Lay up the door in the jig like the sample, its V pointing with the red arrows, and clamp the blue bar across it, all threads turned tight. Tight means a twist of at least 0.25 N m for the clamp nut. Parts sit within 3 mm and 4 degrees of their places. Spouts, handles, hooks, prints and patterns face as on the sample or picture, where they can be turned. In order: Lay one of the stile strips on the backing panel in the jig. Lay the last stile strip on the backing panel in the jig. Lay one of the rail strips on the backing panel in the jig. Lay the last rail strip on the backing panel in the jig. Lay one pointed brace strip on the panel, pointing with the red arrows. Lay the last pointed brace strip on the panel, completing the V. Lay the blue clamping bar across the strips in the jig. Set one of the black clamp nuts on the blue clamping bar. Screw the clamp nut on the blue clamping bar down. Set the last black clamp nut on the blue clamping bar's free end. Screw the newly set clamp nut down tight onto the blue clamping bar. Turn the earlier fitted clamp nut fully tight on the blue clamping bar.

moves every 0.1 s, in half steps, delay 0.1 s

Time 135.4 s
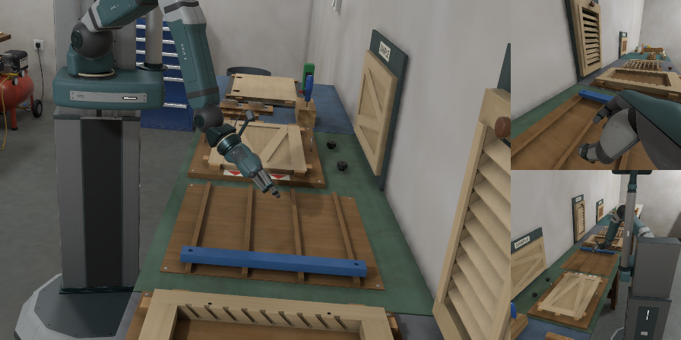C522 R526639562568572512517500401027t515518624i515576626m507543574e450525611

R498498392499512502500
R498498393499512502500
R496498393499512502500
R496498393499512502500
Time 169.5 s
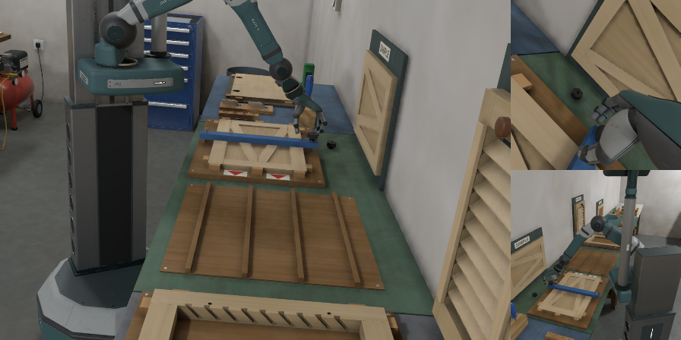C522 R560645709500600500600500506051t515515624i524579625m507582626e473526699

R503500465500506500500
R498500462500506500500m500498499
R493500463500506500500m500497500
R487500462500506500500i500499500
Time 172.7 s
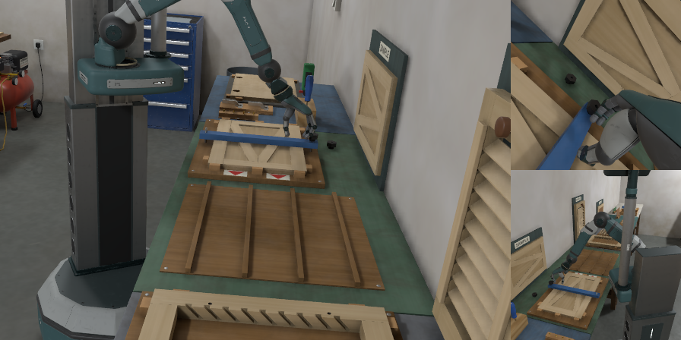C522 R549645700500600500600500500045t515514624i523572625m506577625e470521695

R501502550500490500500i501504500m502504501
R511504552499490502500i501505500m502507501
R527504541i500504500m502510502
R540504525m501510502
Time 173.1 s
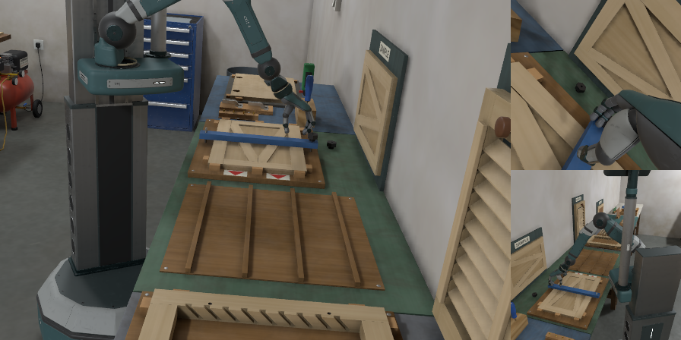C522 R550645708501600500600499507046t515515624i524577625m507574624e470521699

R546504508m500509502
R543500494500502500500m499502500
R528498479500504500500m499497499
R513498468500506500500
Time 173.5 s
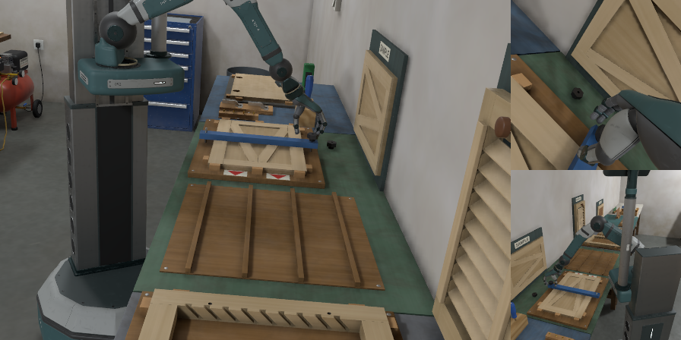C522 R560646709500600500600500506051t515515624i524578625m507583626e473526699

R503500465500506500500
R500500463501506498500m500498500
R494500461501506498500m500497500
R487500462500506500500m500497500
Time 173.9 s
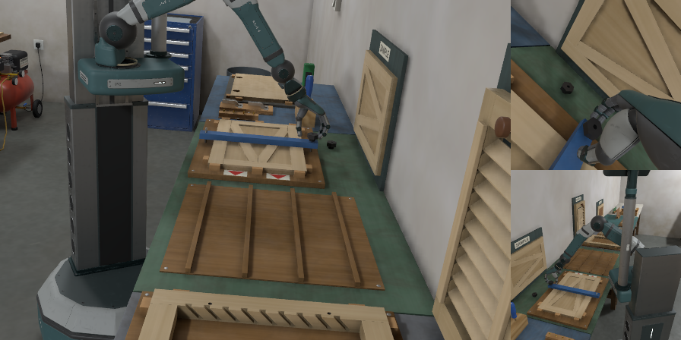C522 R561645701500600500600500501050t515514624i524580625m507580625e474527696

R476502469500506500500m500499500
R467500476i499495500
R458500487499502502500i499492500
R452502500i499490500
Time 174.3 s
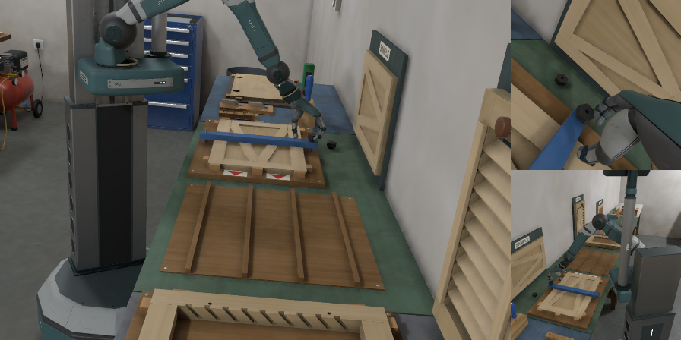C522 R556645695501600500600499498052t515514624i524585625m507578625e472524693

R458500520499496502500i500490499
R471500536500492500500i501494499
R484500545500492500500i501501500
R496500548500490500500i501504501
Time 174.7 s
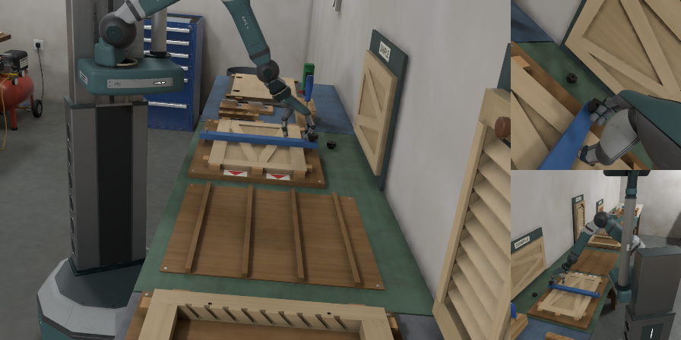C522 R548646700500600500600500501047t515514624i524575625m507578625e469521695

R505500552500490500500
R516504552499492502500i500502500m501504501
R533504537499494502500
R540502518
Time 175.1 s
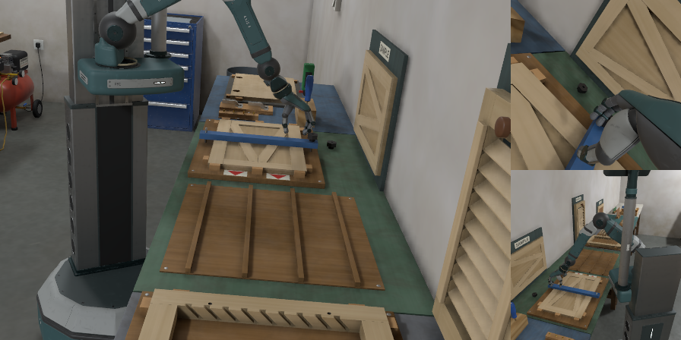C522 R550646709500600500600500507049t515514624i524578626m507578625e470521699

R527500509
R509498506500500500500m500499500
hold
hold
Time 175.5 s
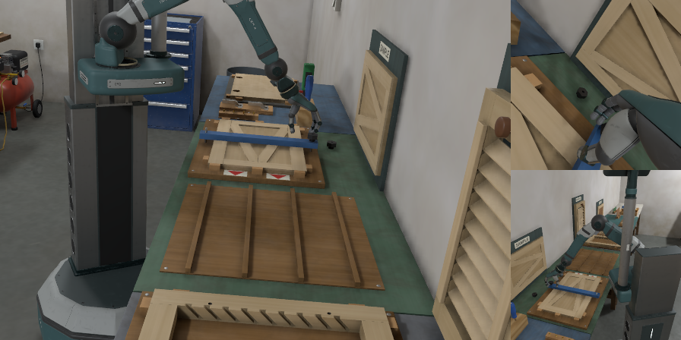C522 R555646711500600500600500508049t515514624i524579625m507579626e472524700

R518500492500502500500
R535500482500504500500
R530502473500504500500
R515500467500506500500
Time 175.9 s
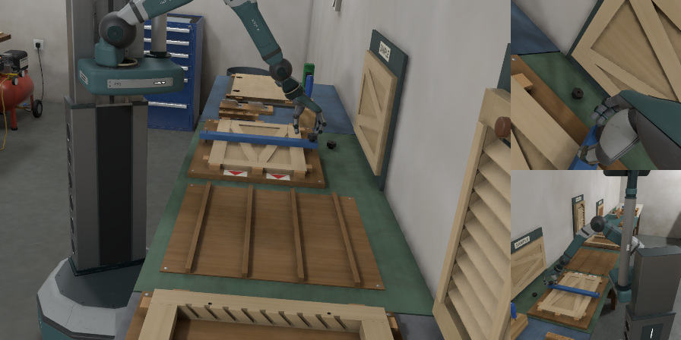C522 R560646709500600500600500506049t515514624i524579625m507579626e473526700

R502500464500506500500
R498500462501506498500
R494500461501506498500m499498499
R488500461500506500500m499497499
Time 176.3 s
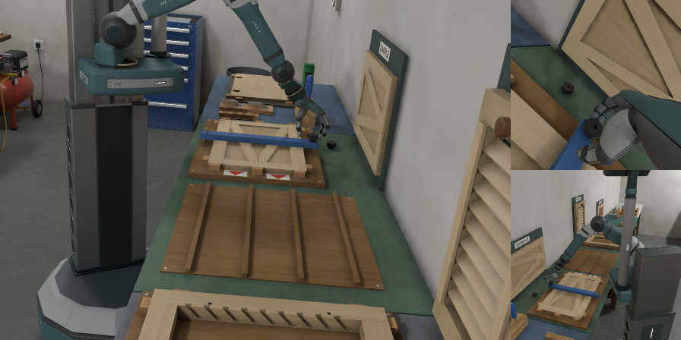C522 R561646701500600500600500502051t515514624i524581625m507580626e474527696

R476500469500506500500
R466500478i499495500
R458500487499502502500i499492500m500501500
R453500498i499489500
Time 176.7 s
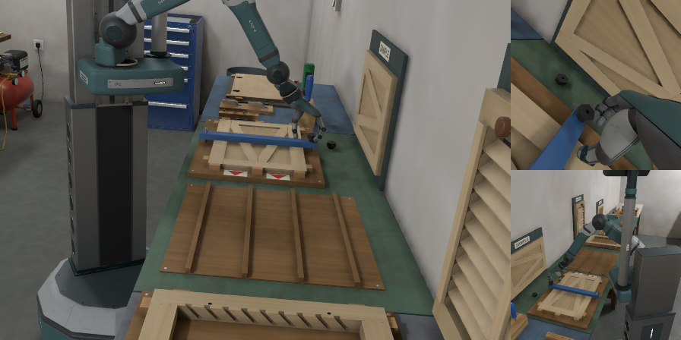C522 R556646695501600500600499498052t515514624i524586625m506578625e472525693

R458500520500496500500i500489499
R468500537500494500500i501493499
R484500545500492500500i501501500
R496500548500490500500i501504500
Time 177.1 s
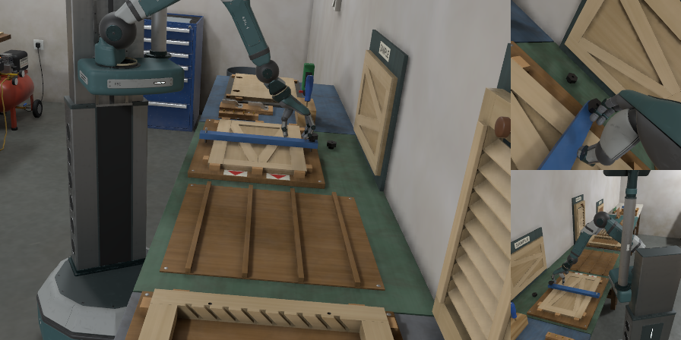C522 R548646700500600500600500500047t515514624i523574625m506579625e470521695

R505500552499490502500
R517504550499490502500i500502500m502502501
R533504537m502504501
R544502520m501503501
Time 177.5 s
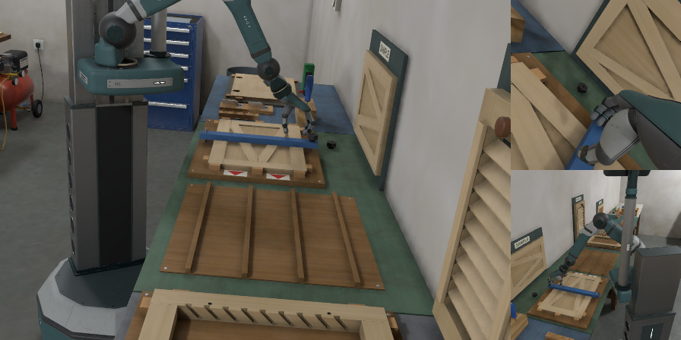C522 R550646709500600500600500507048t515514624i524578625m506578625e470521699

R545500501m500501500
R542500491500502500500m499500500
R525500491
hold
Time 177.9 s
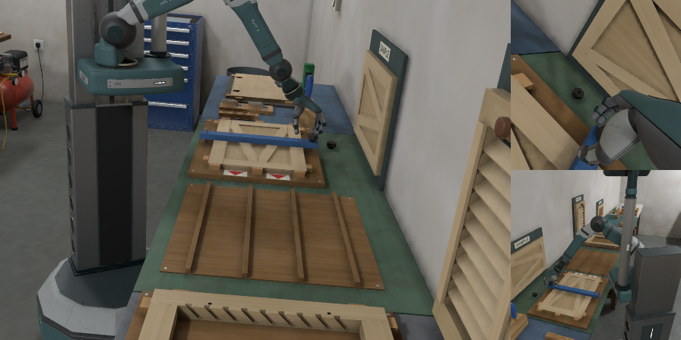C522 R560646709500600500600500507049t515514624i524578625m507579625e473526700

hold
hold
R503490499
R506480500
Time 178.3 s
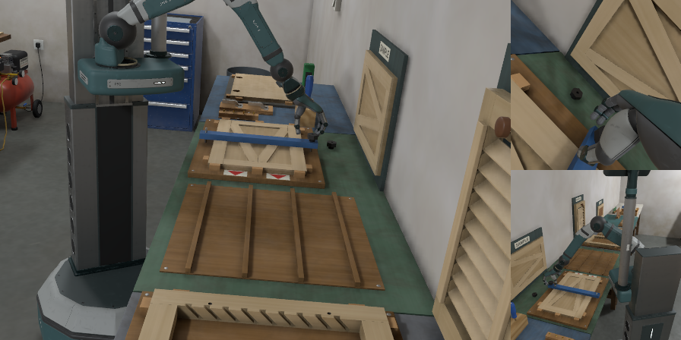C522 R560646709500600500600500507049t515514624i524578625m506579625e473527699

R506476500
R506478500
hold
R500496500
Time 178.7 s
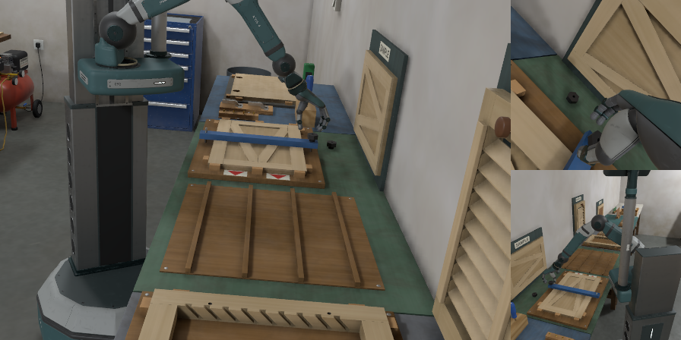C522 R561641709500600500600500507049t515514624i524578625m506579625e472525699

hold
hold
R510498506t500501500
R523496518500498500500t501505499i500498500m500497499
R542496534500494500500t500501500i500500501m500499500
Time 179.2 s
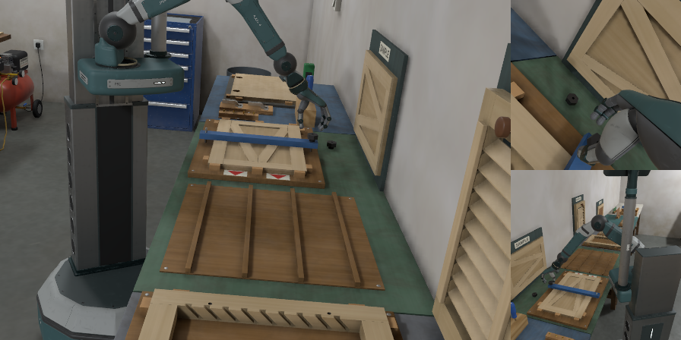C522 R563641710500600500600500507049t515515624i524578625m506579625e472525700

R560494548500492500500t500504500i500498500m500498500
R572496557500492500500t500499500i500499500
R576502559501492498500t500499500i500499500
R562528549501494498500i500501500
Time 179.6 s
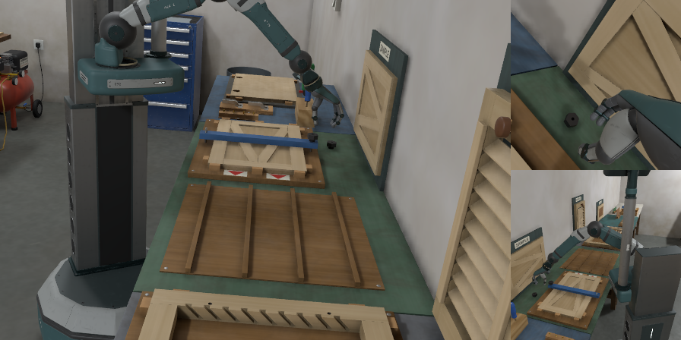C522 R576640721499600500599501513044t515517624i524577625m506577625e477533704

R544550535501496498500
R524550520
R508536507
R499518502
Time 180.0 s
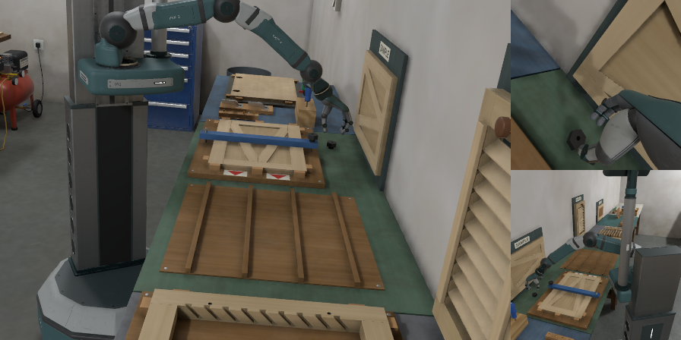C522 R585649727500600500599500515046t515516624i524578625m506577625e483549707

hold
hold
hold
R498510499
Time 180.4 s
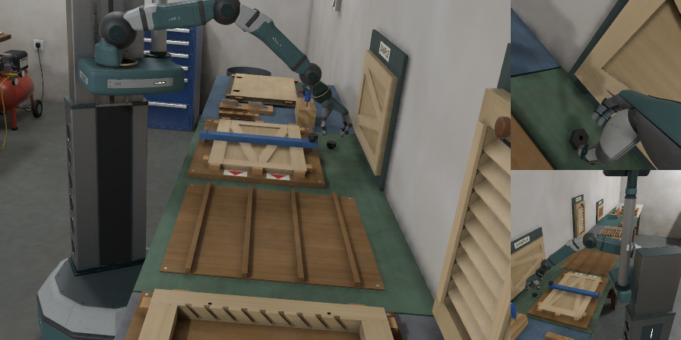C522 R585650727500600500599500515046t515516624i524578625m506577625e483550708

R498522499
R500532500499500502500
R500536500
R498530499
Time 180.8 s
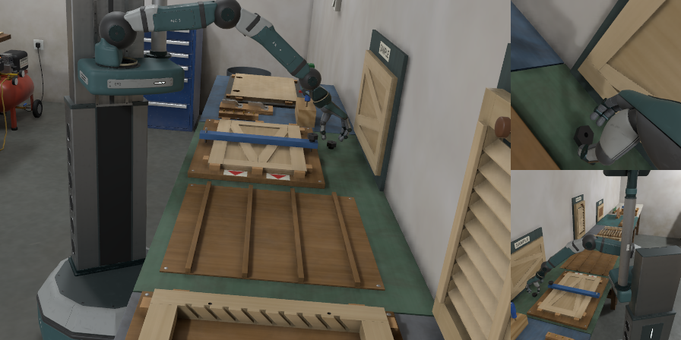C522 R584656727499600500599501515046t515516624i524578625m506577625e484553708

R498522499
R500512500
hold
hold
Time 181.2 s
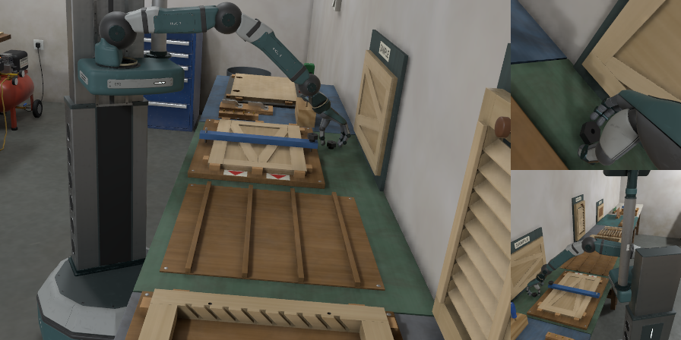C522 R584660727499600500599501515046t515516624i524578625m506577625e485557708

Rt500506500i500494500m500494500
Rt500512500i500488500m500488500
Ri500488500m500488500
Rt500501500i500499500m500499500
Rt501504499i499501499m500500499
